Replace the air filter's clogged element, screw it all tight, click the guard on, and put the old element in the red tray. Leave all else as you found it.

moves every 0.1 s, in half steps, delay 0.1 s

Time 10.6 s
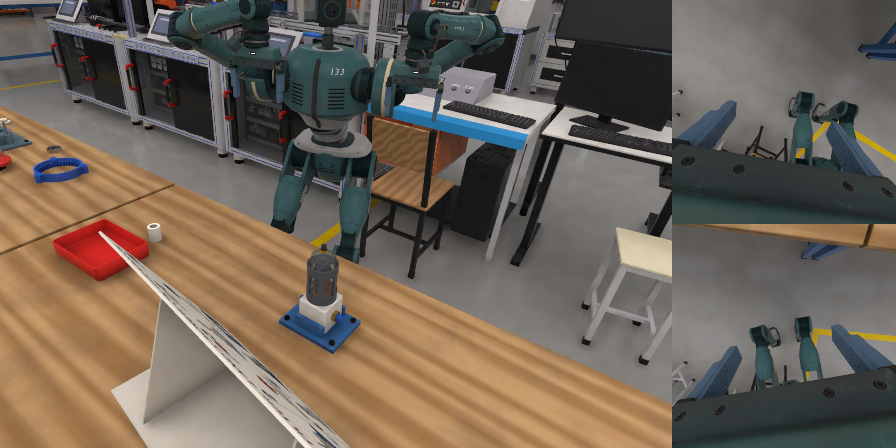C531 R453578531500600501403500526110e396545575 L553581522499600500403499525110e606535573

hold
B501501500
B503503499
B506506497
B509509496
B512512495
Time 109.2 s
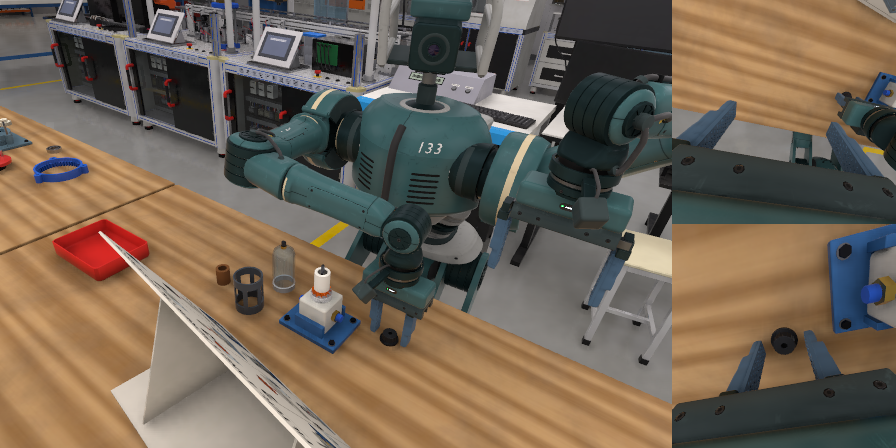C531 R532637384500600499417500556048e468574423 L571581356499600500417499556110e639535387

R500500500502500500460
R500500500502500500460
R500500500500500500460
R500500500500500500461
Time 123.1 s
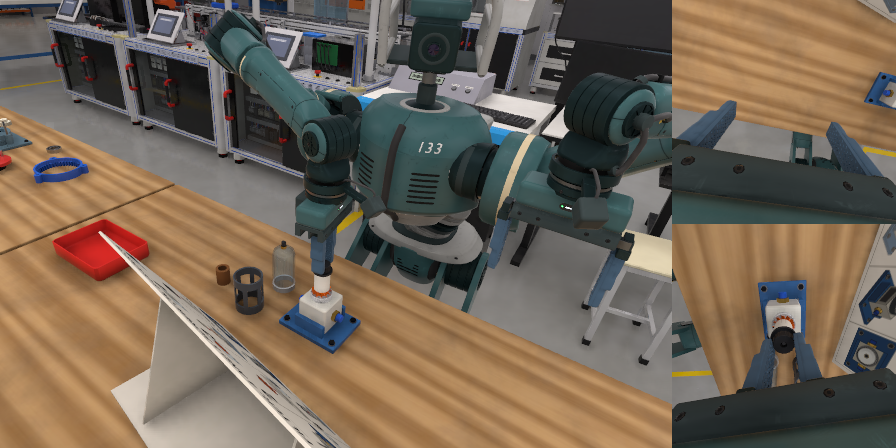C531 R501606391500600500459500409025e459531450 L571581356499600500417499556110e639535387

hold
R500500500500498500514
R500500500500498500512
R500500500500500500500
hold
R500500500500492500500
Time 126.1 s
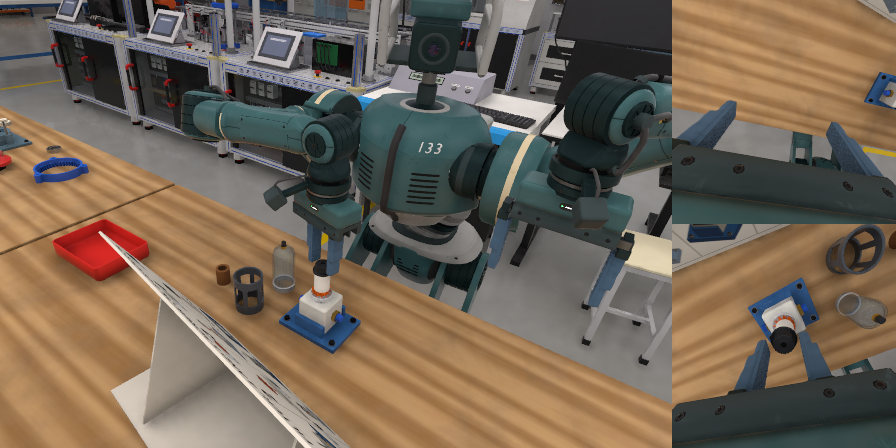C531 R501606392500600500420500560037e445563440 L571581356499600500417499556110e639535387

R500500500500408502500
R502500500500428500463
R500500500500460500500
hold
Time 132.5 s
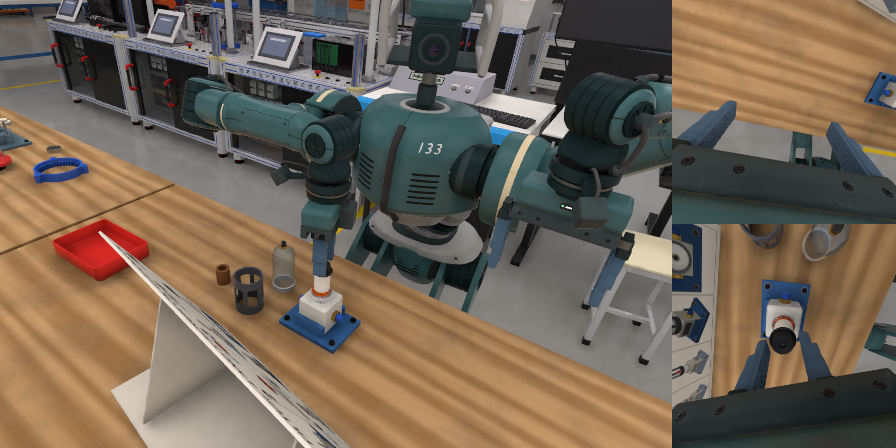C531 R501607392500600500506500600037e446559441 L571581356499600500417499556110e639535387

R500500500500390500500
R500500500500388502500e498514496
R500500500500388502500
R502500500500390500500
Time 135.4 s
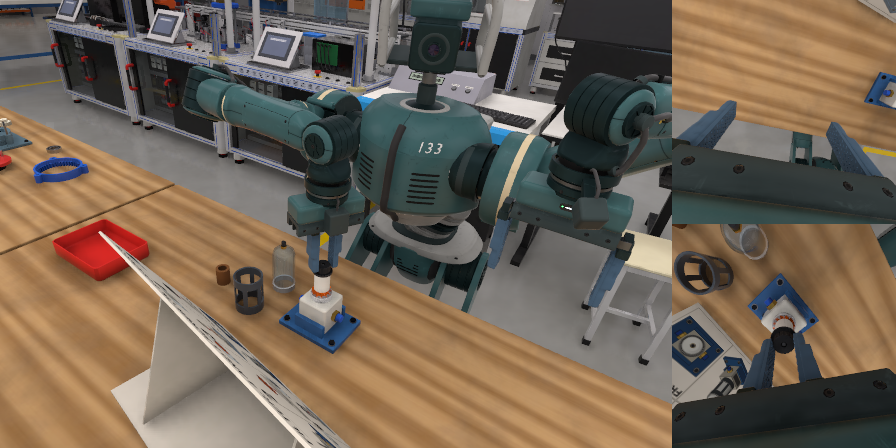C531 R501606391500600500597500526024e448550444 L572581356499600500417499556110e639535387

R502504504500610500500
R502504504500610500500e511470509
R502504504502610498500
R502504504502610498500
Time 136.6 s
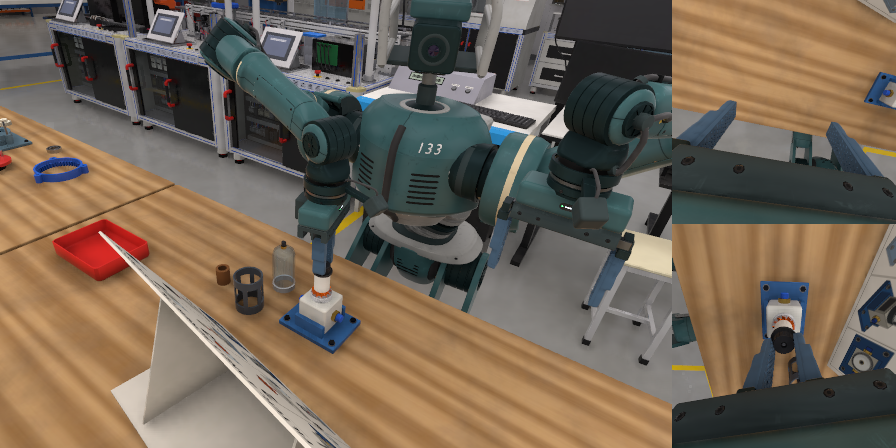C531 R501606391500600500461500408024e457533449 L571580356499600500417499556110e639535387

hold
R500500500500500500500
hold
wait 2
R500500500500500500514
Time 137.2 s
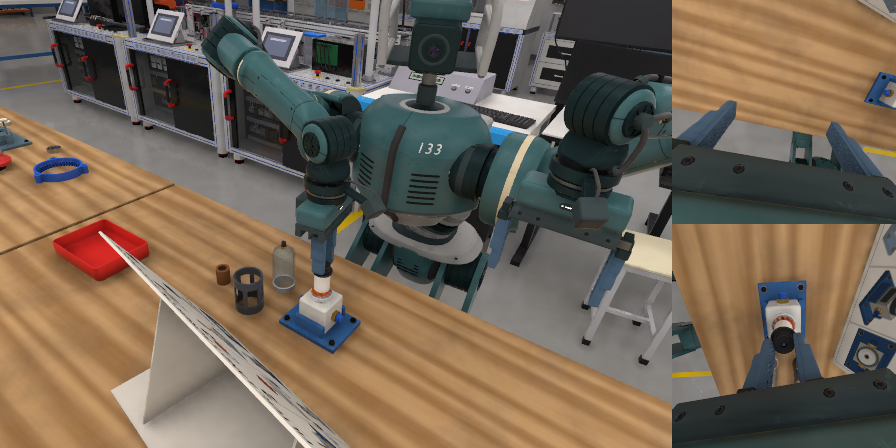C531 R501606391500600499459500409024e457533450 L572580356499600500417499556110e639535387

R500500500500500500513
hold
hold
R500500500500498500500
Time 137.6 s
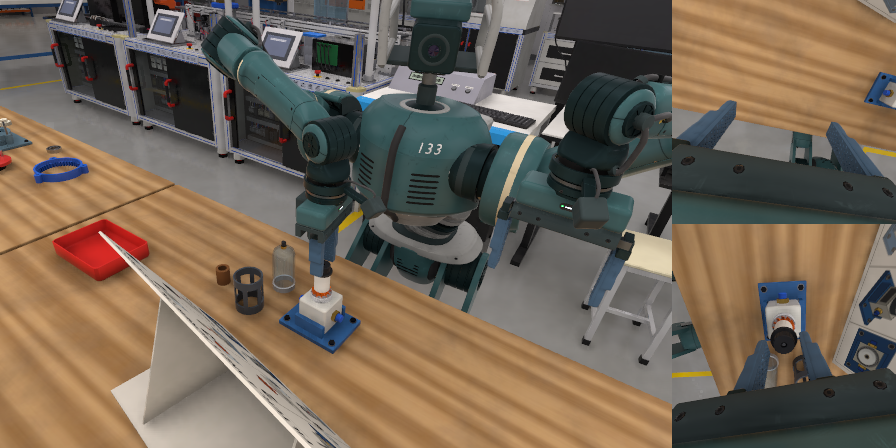C531 R501606391500600500459500409037e457533450 L571580356499600500417499556110e639535387

R500502500500476500500
R500504502502448500500
R500504502502422500500
R502500500500402500500
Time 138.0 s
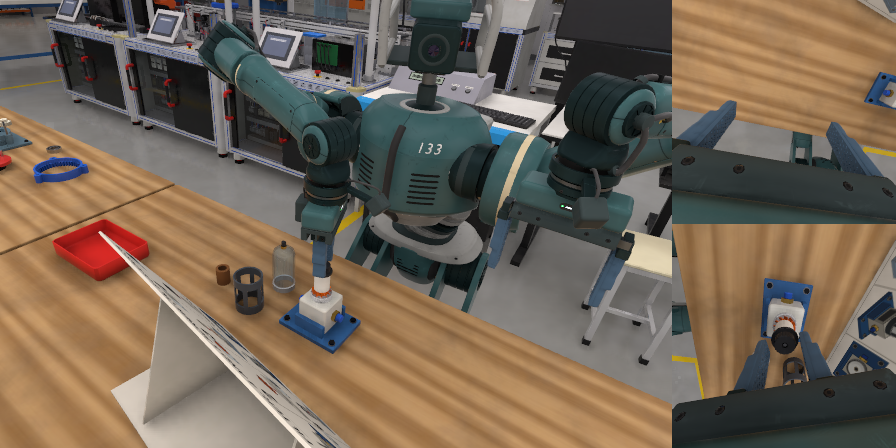C531 R501607392500600500485500401037e456535449 L571581356499600500417499556110e639535387

R502500500500392500500
R500500500500390500500
R500500500500390500500
R500500500500388500500
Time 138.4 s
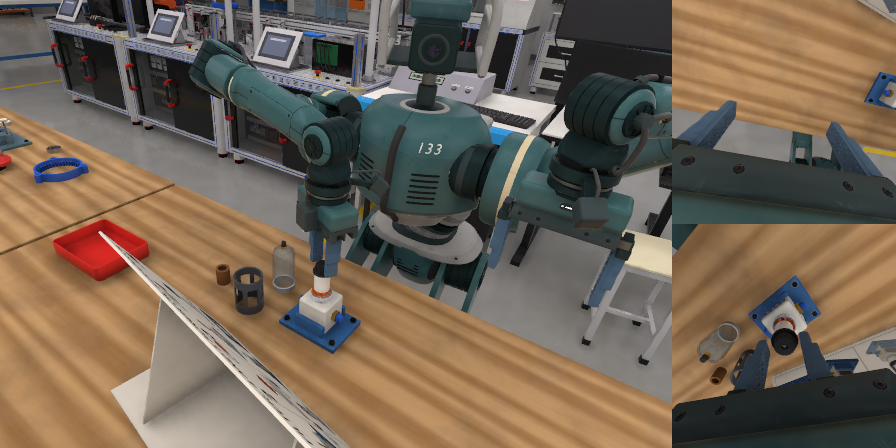C531 R501607392500600500569500427037e451544446 L571581356499600500417499556110e639535387

R500500500500388500500e488524493
R500500500500390500500
R500500500500390500500
R500500500500390500500
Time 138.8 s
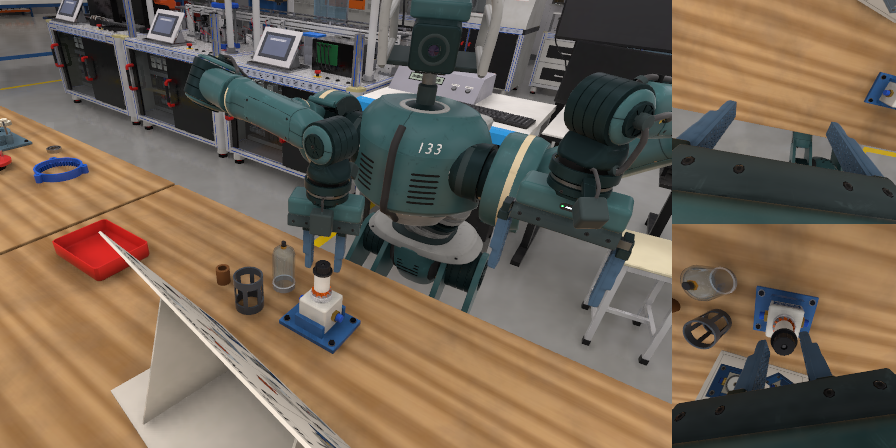C531 R501607392500600500600500502037e448549444 L572580356499600500417499556110e639535387

R500500500500390500500
R500500500500390500500
R500500500500390500500e496518494
R500500500500390500500
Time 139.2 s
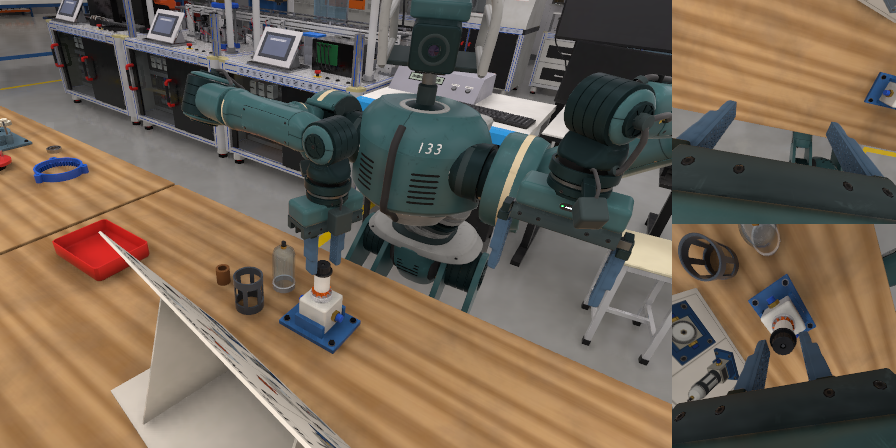C531 R501607392500600500566500575037e447555443 L571581356499600500417499556110e639535387

R502500498500390500500
R500502500500390500500
R500500500500388500500
R500500500500388500500
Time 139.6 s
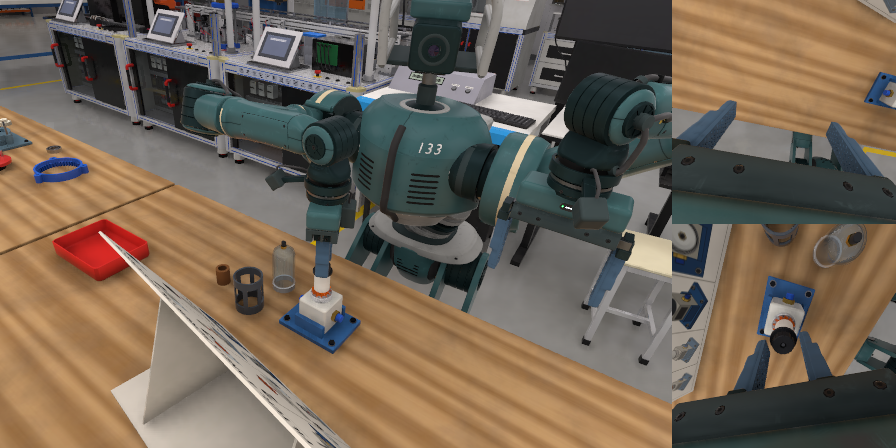C531 R501607392500600500489500599037e446560441 L571581356499600500417499556110e639535387

R500500500500390502500e500514494
R500500500500390502500
R502500500500390500500
R500500500500390500500
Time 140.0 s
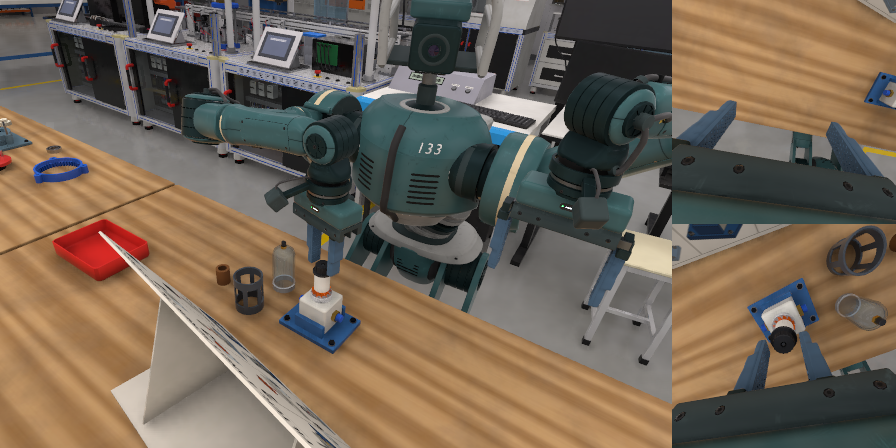C531 R501607392500600500419500559037e445564440 L572581356499600500417499556110e639535387

R500500500500402500500
R500500500500418500463
R500500498500448500500
R500500500500478500500e502494500
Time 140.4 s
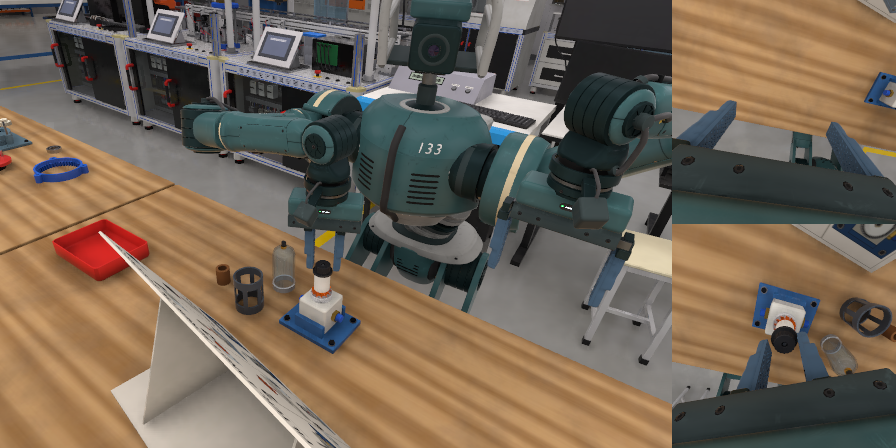C531 R501607392500600500400500503025e445567439 L571581356499600500417499556110e639535387

hold
hold
R502500500500522500500
R502500500500550500500
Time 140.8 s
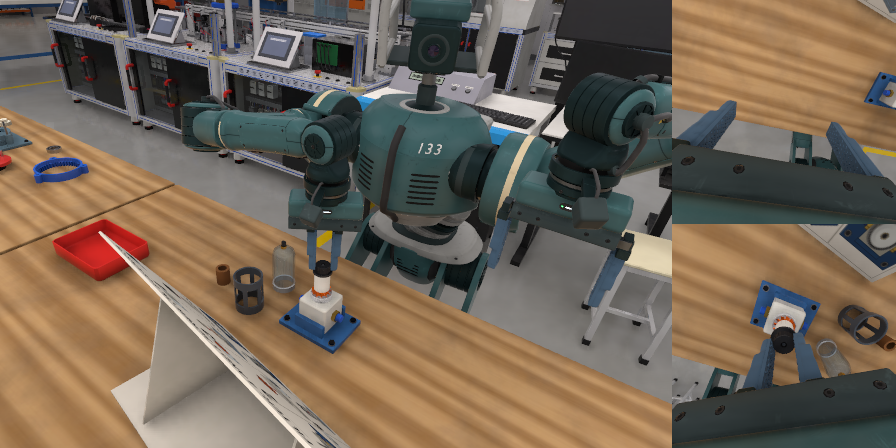C531 R501607392500600500400500506024e445566440 L571581356499600500417499556110e639535387

R502500500500578500500
R502500500500596500500
R502502500500606500500
R502502500500608500500
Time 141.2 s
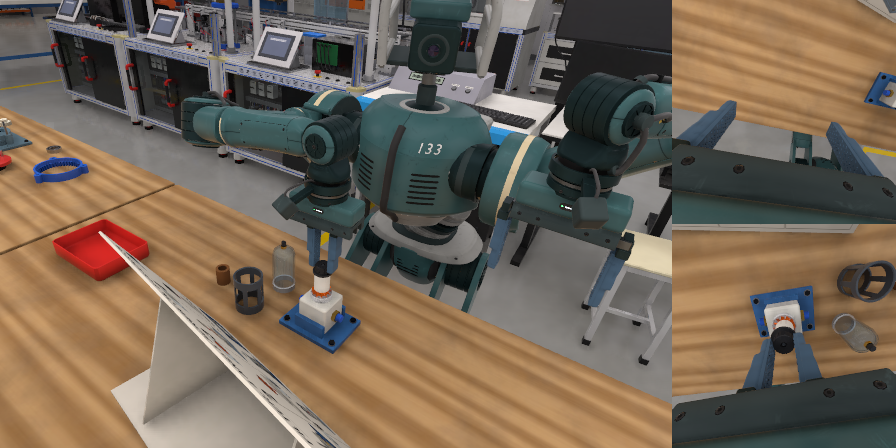C531 R501607392500600500426500567024e446563440 L571580356499600500417499556110e639535387

R500502500500608500500
R500502500500608498500e501476508
R500502502500606498500
R500502502500606500500
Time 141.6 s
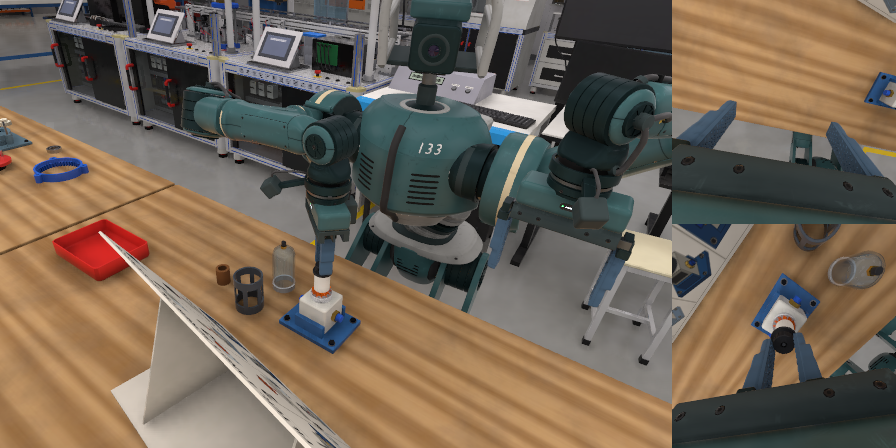C531 R501607391500600500497500600024e446559441 L572581356499600500417499556110e639535387

R500502502500608500500
R500502502500608500500
R500502502500606500500
R500502502500606500500
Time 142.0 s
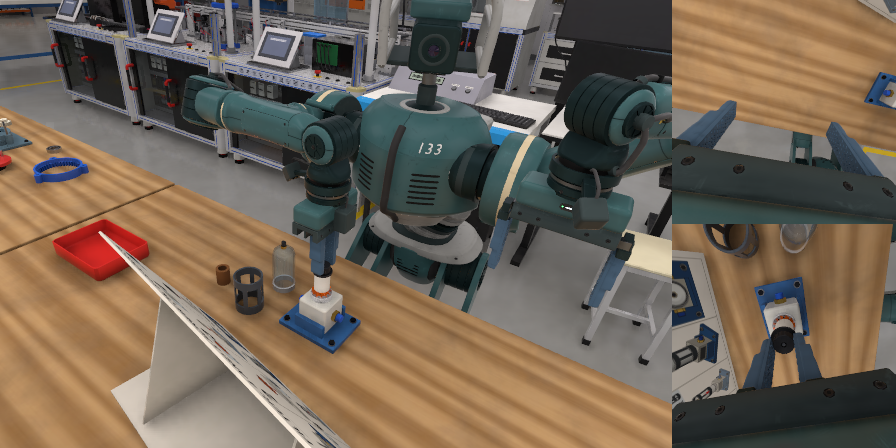C531 R501607391500600500570500572024e447555443 L572581356499600500417499556110e639535387

R500502504500608500500
R500502504500608500500e507472509
R502502504502606500500
R502504504502606498500
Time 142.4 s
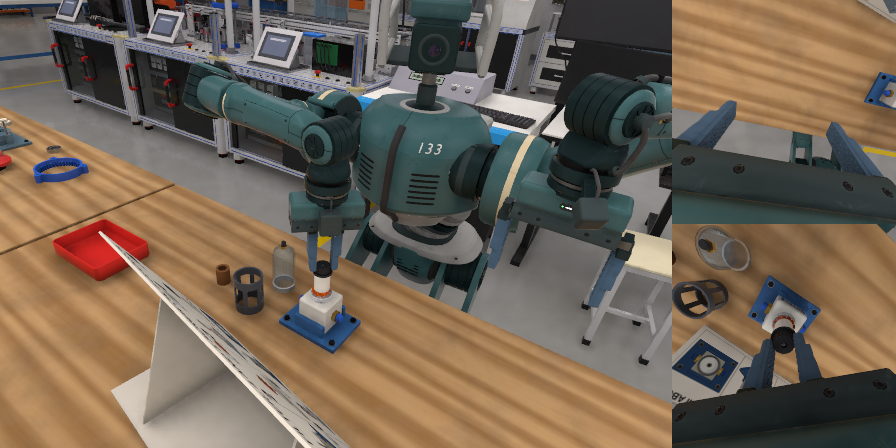C531 R501607391500600500600500499024e448549444 L571581356499600500417499556110e639535387

R502504504502608498500
R502504504502606498500
R502504504500600500500e513472509
R502504504500592500500
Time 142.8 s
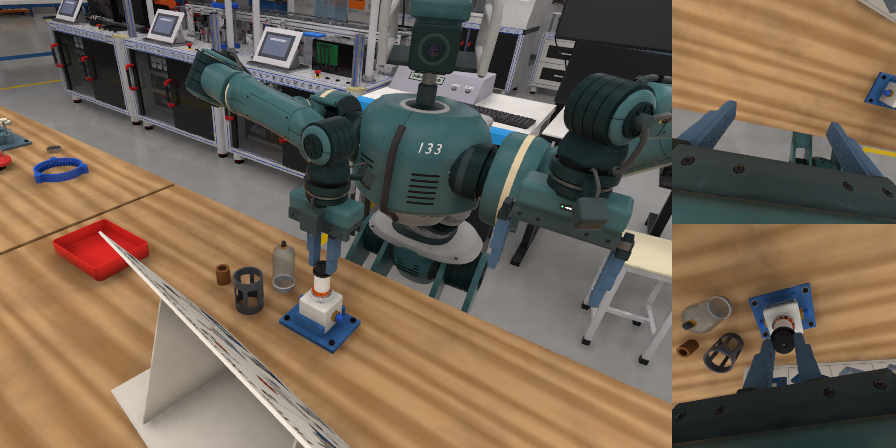C531 R501607391500600500570500429024e451544446 L571581356499600500417499556110e639535387

R502504504500580498500
R502504504502568498500
R502504504502556498500
R502504504500548498500
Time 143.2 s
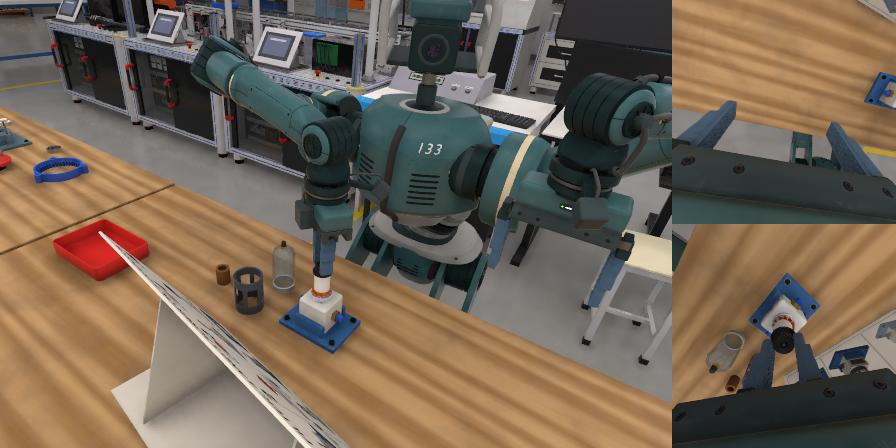C531 R501607391500600500526500403024e452540447 L571581356499600500417499556110e639535387

R502504504500534500500
R502504502502516500500
hold
hold
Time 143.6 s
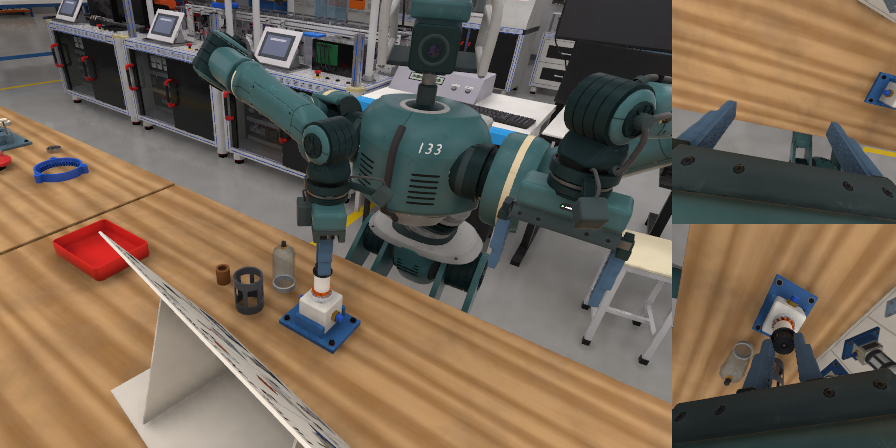C531 R501607391500600499512499401025e453539448 L571581356499600500417499556110e639535387

R500500500500500500500
hold
hold
hold
R500500500500500500523
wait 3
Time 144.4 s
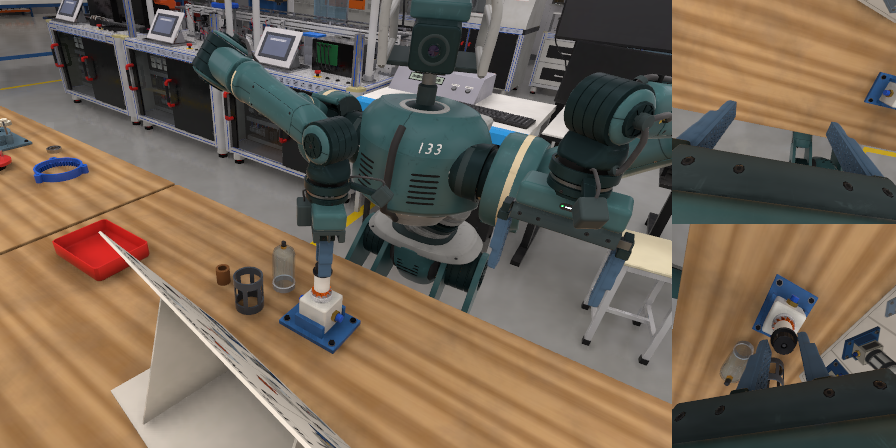C531 R501607391500600499512499401042e453539448 L571580356499600500417499556110e639535387

hold
hold
R500500500500496500500
R500494502502480500500
R500486502502458500500
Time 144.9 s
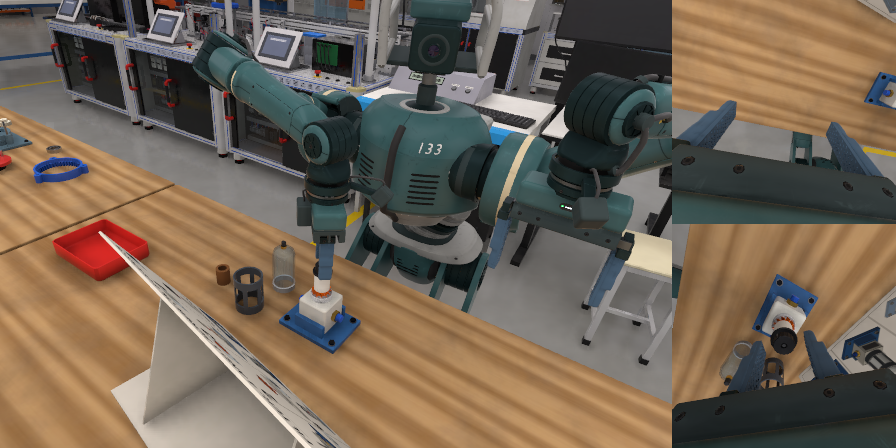C531 R501606391500600500515500401048e453539447 L572581356499600500417499556110e639535387

R500478502500430500500
R498474504500408500504
R491478509500398500500
R487488515500392500500
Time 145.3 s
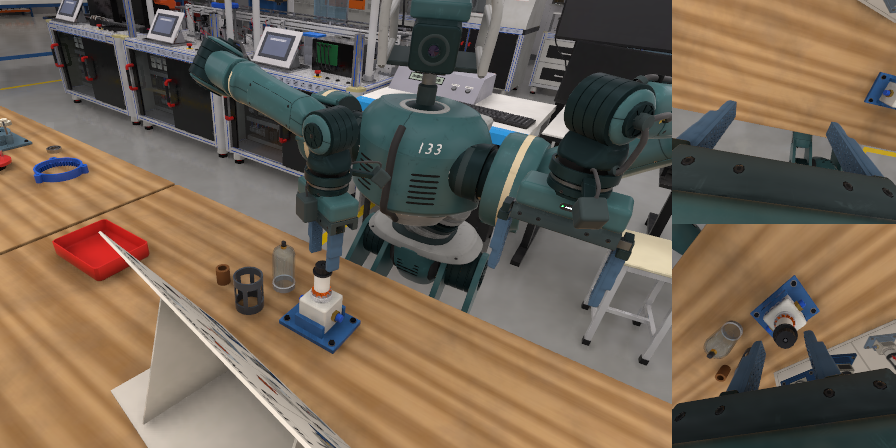C531 R501602392500600500566500425052e450543448 L572581356499600500417499556110e639535387

R485496519500390500500
R482502523500390500504e473524512
R480506525500390500500
R480508527500390500500
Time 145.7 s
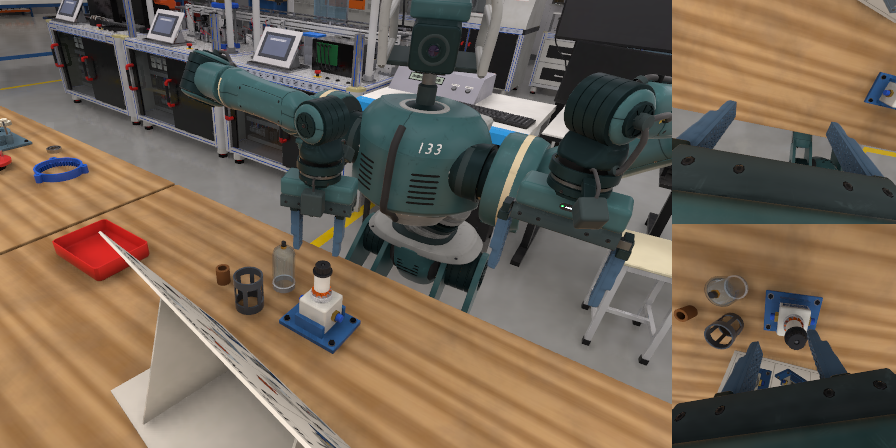C531 R497601397500600500600500497056e443549450 L571581356499600500417499556110e639535387

R478510528500392502500
R478512528500390502504
R478514528500390500500
R476514528502390500500e474528522
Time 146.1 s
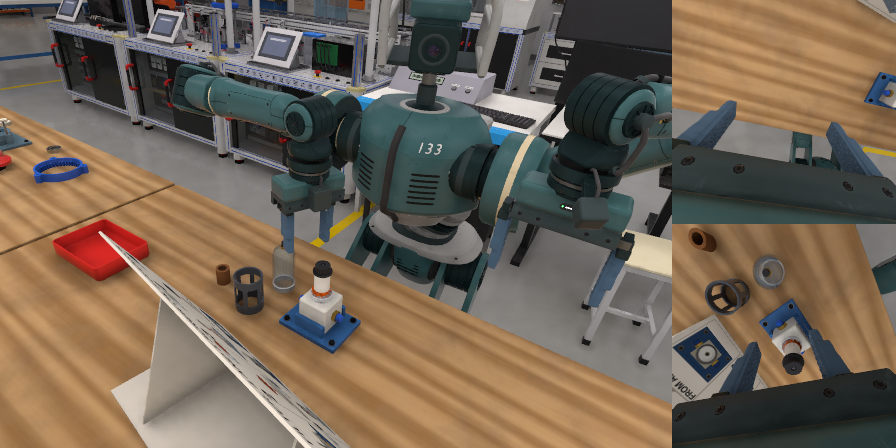C531 R493603403500600500570501572060e437557454 L572581356499600500417499556110e639535387

R476514530502390500500
R478514530500390500504
R478514528500392500500
R476514528500392502500
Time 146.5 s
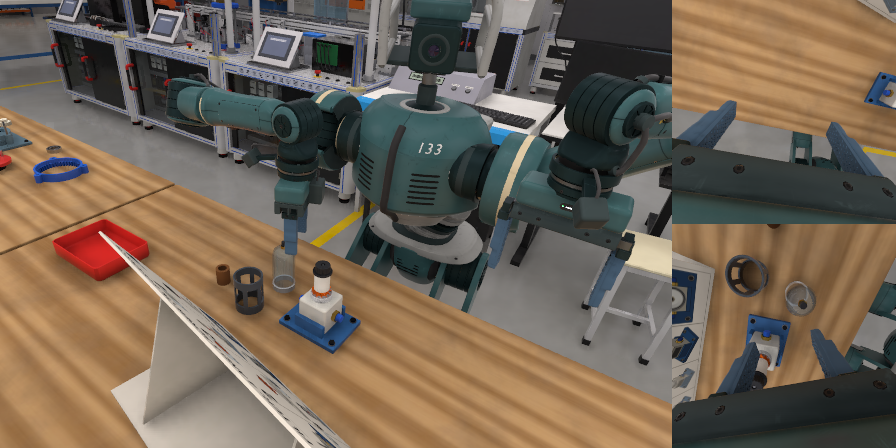C531 R487607409500600500495500600064e431564459 L571581356499600500417499556110e639535387

R478514528500394502500e480524529
R480514527500402500500e484518529
R482510521502424500500
R487506513502446500503
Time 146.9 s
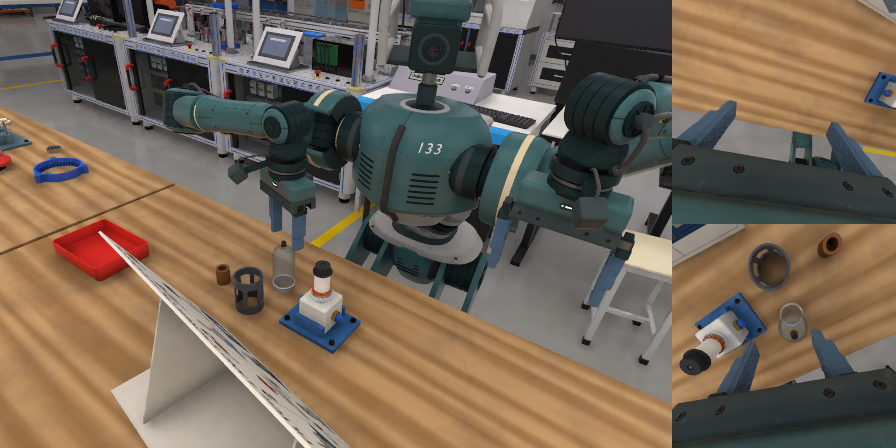C531 R483610415500600500428500570064e428568465 L571581356499600500417499556110e639535387

R495504508500472500500
hold
R500500500
hold
